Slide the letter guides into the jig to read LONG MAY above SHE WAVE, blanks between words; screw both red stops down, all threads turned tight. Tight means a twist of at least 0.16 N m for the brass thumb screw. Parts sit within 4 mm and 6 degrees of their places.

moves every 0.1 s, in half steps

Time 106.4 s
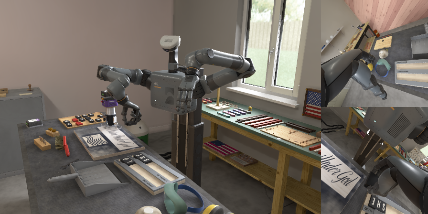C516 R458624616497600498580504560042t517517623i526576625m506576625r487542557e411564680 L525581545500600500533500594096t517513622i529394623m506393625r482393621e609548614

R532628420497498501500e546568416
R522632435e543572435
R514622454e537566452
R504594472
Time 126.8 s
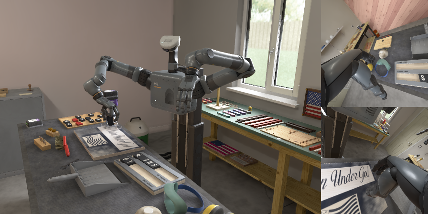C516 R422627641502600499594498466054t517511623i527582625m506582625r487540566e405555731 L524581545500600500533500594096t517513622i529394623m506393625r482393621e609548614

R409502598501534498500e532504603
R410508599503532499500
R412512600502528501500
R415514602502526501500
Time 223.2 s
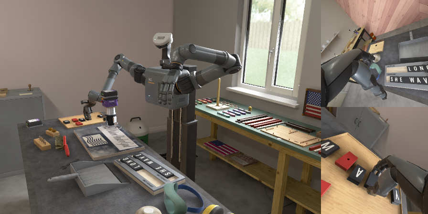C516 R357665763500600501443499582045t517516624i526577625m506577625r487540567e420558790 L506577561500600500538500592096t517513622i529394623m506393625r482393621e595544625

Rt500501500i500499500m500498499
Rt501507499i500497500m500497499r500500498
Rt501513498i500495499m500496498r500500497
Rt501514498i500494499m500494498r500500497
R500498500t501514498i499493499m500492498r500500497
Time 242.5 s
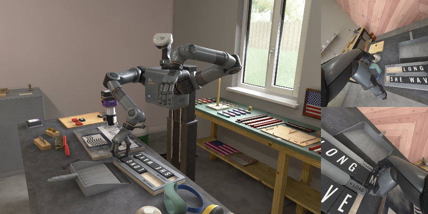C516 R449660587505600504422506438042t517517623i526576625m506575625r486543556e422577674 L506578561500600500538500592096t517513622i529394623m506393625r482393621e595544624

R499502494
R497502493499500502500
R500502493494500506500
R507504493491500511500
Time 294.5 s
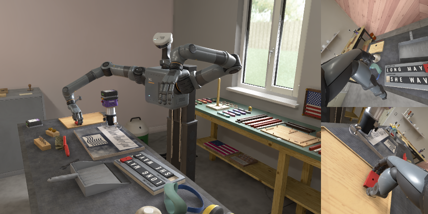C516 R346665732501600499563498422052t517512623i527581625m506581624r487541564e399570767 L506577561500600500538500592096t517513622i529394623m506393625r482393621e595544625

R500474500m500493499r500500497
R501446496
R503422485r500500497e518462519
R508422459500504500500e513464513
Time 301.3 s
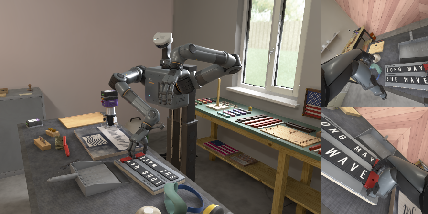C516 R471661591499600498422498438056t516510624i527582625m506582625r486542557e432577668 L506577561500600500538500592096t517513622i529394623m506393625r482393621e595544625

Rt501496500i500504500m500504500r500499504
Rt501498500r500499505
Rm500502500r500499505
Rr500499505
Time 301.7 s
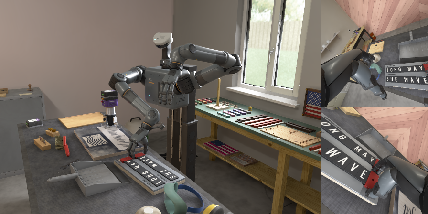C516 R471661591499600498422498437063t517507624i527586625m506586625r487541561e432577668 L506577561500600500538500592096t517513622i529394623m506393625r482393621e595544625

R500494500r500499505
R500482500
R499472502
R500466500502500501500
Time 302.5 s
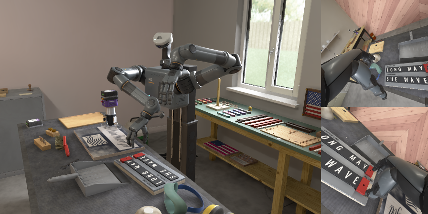C516 R470646591499600498422498437063t517507624i527586625m506586625r487540566e429566671 L506578561500600500538500592096t517513622i529394623m506393625r482393621e595544625

R449392512502492501500
R430396518500492500500e447440551
R421402525501492498500
R417408531501494498500
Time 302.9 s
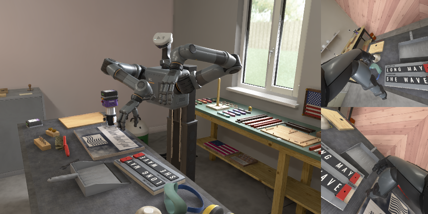C516 R456620595499600498426498432063t517507624i527586625m506586625r487540566e417554682 L506577561500600500538500592096t517513622i529394623m506393625r482393621e595544625

R414418539503494499500
R411426547
R407440556502498501500e451470592
R403454563500498500500e454478599
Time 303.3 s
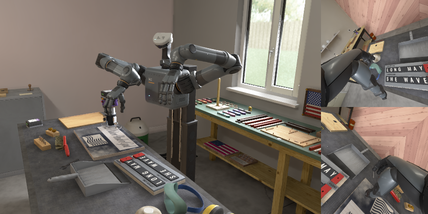C516 R437605604499600499429498430063t517507624i527586625m506586625r487540566e405548699 L506577561500600500538500592096t517513622i529394623m506393625r482393621e595544625

R400468571e456492605
R400484575e462502607
R399500577503500499500e470510607
R399512577e478514605
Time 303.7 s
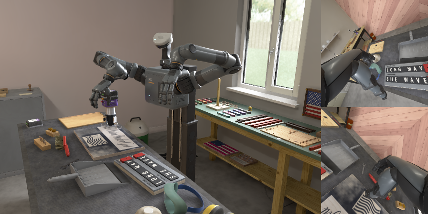C516 R416600620499600499429499430063t517507624i527586625m506586625r487540566e397547723 L506577561500600500538500592096t517513622i529394623m506393625r482393621e595544625

R401520576e486518604
R402526574e494518599
R401530573503498499500e501518592
R400534571e506518588
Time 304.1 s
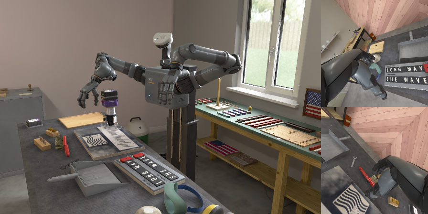C516 R394606636500600500430500429063t517507624i527586625m506586625r487540566e395551744 L506577561500600500538500592096t517513622i529394623m506393625r482393621e595544624

R401538569500498500500e511518577
R400538568500496500500
R400538568
R399540565500498500500
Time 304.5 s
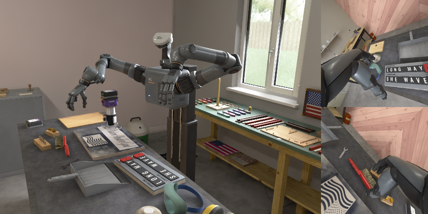C516 R375613649500600500431500427063t517507624i527586625m506586625r487540566e398555759 L506577561500600500538500592096t517513622i529394623m506393625r482393621e595544625

R400542563500498500500
R400542563500496500500
R399544562
R399544562500498500500e501506506
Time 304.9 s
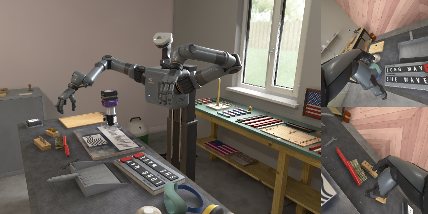C516 R351623664501600500433500426063t517507624i527586625m506586625r487540566e400558765 L506577561500600500538500592096t517513622i529394623m506393625r482393621e595544625

R399546562500496500500
R398548559
R402562557502498501500
R406576555502496501500
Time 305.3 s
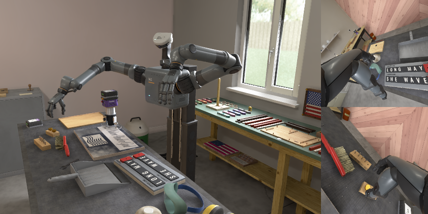C516 R329634677501600500435501424063t517507624i527586625m506586625r487540566e398561763 L506577561500600500538500592096t517513622i529394623m506393625r482393621e595544625

R419582549
R437580537
R461564522
R481544511e493518481
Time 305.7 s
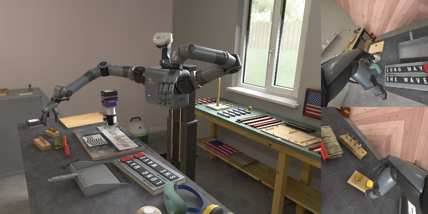C516 R315651685501600500436501423063t517507624i527586625m506586625r487540566e394570757 L506577561500600500538500592096t517513622i529394623m506393625r482393621e595544625

R492524504
hold
hold
hold
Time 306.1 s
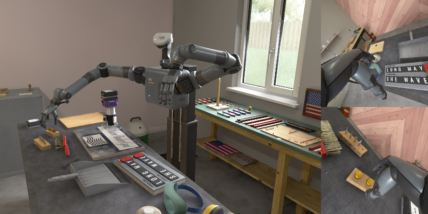C516 R314654685501600500436501423063t517507624i527586625m506586625r487540566e394571755 L506577561500600500538500592096t517513622i529394623m506393625r482393621e595544625

hold
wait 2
R500502500500498500500t500506500i500496500m500494500
R500506500t500511500i499491500m500489500
R501510498t500511500i499490500m500493500
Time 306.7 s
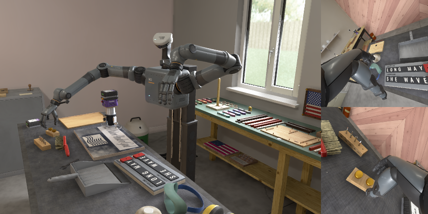C516 R314655685501600501436501423053t517512624i527582625m506581625r487540566e394571755 L506577561500600500538500592096t517513622i529394623m506393625r482393621e595544625

R501510498t500504500i500496500m500495500
R500512500t500503500i500497500m500497500
R500516500i500497499m500497499
R500518500t500501500i500498500m500499500
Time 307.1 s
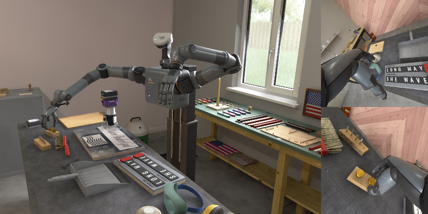C516 R314657685501600501436501423041t517518624i526576625m506575625r487540566e393573754 L506577561500600500538500592096t517513622i529394623m506393625r482393621e595544624

R500518500t500501500
R500512500
R500508500
hold
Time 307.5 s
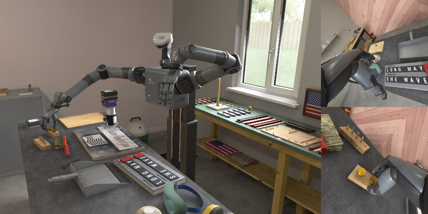C516 R314660685501600500436501423040t517518624i526575625m506575625r487540566e393574753 L506577561500600500538500592096t517513622i529394623m506393625r482393621e595544625

hold
hold
Rt500505500i499493500m500494500
Rt500511500i499487500m500488500
Rt500512500i499488500m500488500
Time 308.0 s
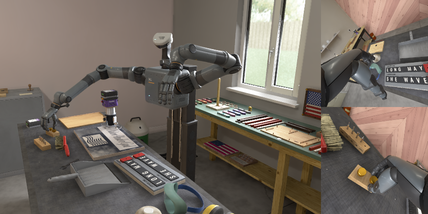C516 R314661685501600500436501423024t517526624i525566625m506567625r487540566e393574753 L506577561500600500538500592096t517513622i529394623m506393625r482393621e595544625

Rt500507500m500494500
Rt500500499i500497499m500499499
Rt500505498i500496498m500497498r500500499
Rt501510497i500494498m500495498r500500497
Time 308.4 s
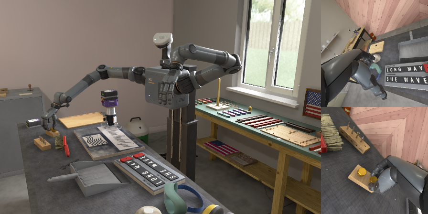C516 R314660685501600500436501423021t517526624i525563625m506564624r487540566e393574753 L506577561500600500538500592096t517513622i529394623m506393625r482393621e595544625

Rt501511497
R500494500t501508498i500496499m500496499r500500497
R500484500r500500497
R500472500r500500497
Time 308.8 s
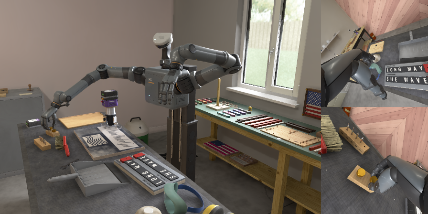C516 R314659685501600500436501423019t517528623i525562625m506564625r487540562e393574754 L506577561500600500538500592096t517513622i529394623m506393625r482393621e595544625

R500460500r500500497
R503444499
R508426496500502500500r500501497
R524424485500504500500e512460522
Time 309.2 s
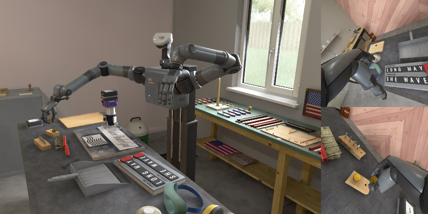C516 R315646684500600500435500424019t517528623i525562625m506564625r487541558e394569757 L506577561500600500538500592096t517513622i529394623m506393625r482393621e595544624

R547440469500506500500e515462524
R574468451t501510498i500494499m500495498r500501499e513472521
R595490433500498500500t501511497i500494498e508484513
R602500419500482500500t501512497m500494498r500501499e501492498
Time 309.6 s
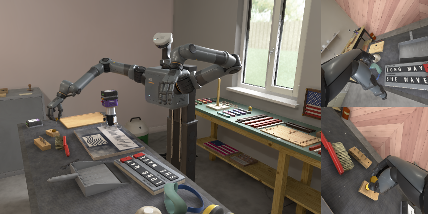C516 R332640673500600501436500423019t517528623i525562625m506564625r487542557e397562761 L506577561500600500538500592096t517513622i529394623m506393625r482393621e595544624

R599502409500462500500t501513497i499493498m500493498e493498481
R587498402499444497500
R574494396501428498500
R565484387500426500500
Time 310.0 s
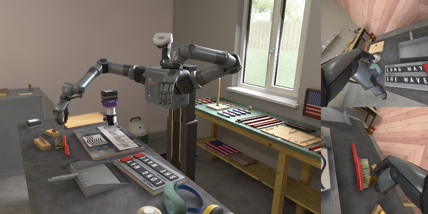C516 R350639652500600501475501403018t517528623i525562625m506564625r486543556e394563753 L506577561500600500538500592096t517513622i529394623m506393625r482393621e595544624

R563478383498436499500
R566474383498450499500e486512409
R568472387500466500500
R573472390500482500500
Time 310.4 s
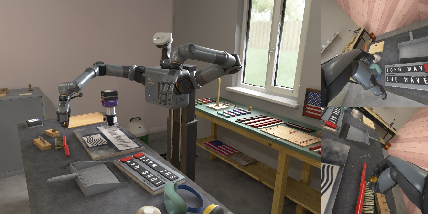C516 R364633627500600501507501400018t517528623i525562625m506564625r486543556e391566734 L506577561500600500538500592096t517513622i529394623m506393625r482393621e595544625

R581476396500492500500e507492425
R585478401499500502500e512482428
R592480405499506502500e515482431
R598486411500510500500e519482431
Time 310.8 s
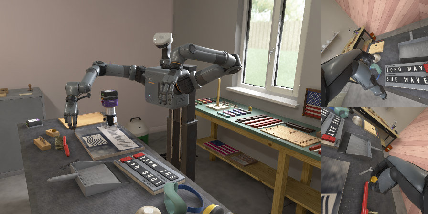C516 R383629606500600501506501400018t517528623i525562625m506564625r486543556e393563718 L506577561500600500538500593096t517513622i529394623m506393625r482393621e595544625

R604488416498512499500e524480432
R610492422497514501500e527480434
R614498429497516501500e530482436
R617504436500514500500e535488437
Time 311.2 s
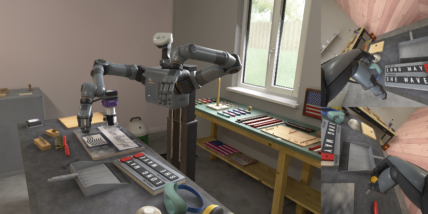C516 R407628590500600501496501400018t517528623i525562625m506564625r486543556e399559703 L506577561500600500538500592096t517513622i529394623m506393625r482393621e595544624

R621510444500512500500e538496436
R623516452500512500500e539504437
R625522463498508499500e539510442
R623534474498504499500e539512449
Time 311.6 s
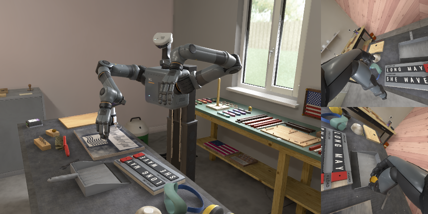C516 R434632580500600501490501401018t517528623i525562625m506564625r486543556e408560690 L506577561500600500538500592096t517513622i529394623m506393625r482393621e595544624

R618550485
R604560492500498500500
R578566499498496499500
R548558500498496499500
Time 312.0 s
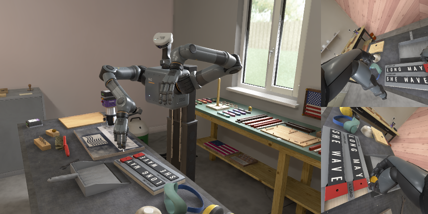C516 R454645579500600501491501400018t517528623i525562625m506564625r486543556e415566680 L506577561500600500538500592096t517513622i529394623m506393625r482393621e595544625

R524544504
R508524503
R502508501
hold
hold
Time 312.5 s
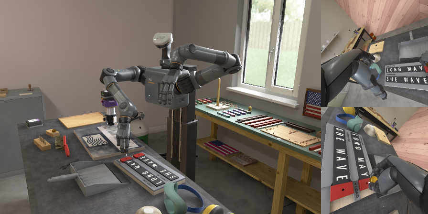C516 R456650579500600500492500400018t517528623i525562625m506564625r486543556e416571679 L506577561500600500538500592096t517513622i529394623m506393625r482393621e595544624

hold
hold
R503506499
R506512499
R504512501
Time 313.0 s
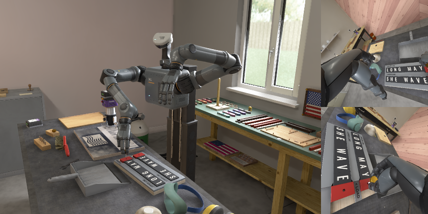C516 R456651579501600500492500400018t517528623i525562625m506564625r486543556e416572679 L506577561500600500538500592096t517513622i529394623m506393625r482393621e595544625

R502510501
R500508500
R500506500
R500504500
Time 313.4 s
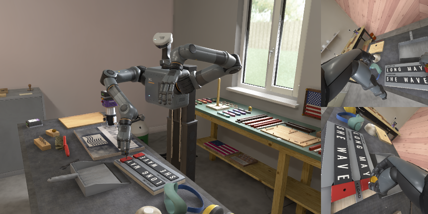C516 R457653579501600500492501400018t517528623i525562625m506564625r486543556e417573678 L506577561500600500538500592096t517513622i529394623m506393625r482393621e595544625

R500504500
hold
hold
R500492500e499488502
R500484500e499484502
